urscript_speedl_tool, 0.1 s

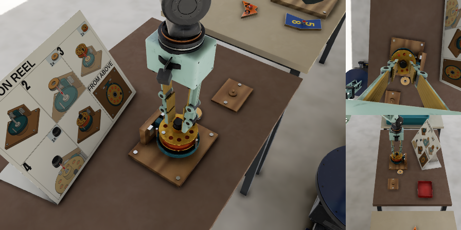R 19 627 523, 0 100 0, -83 0 56, 38. Camera 760, 1 76 65, 100 -1 0

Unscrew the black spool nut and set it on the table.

speedl(in_tool([0.000, 0.000, 0.000, 0.05, 0.01, 1.51]), a=5)
rq_move(200)
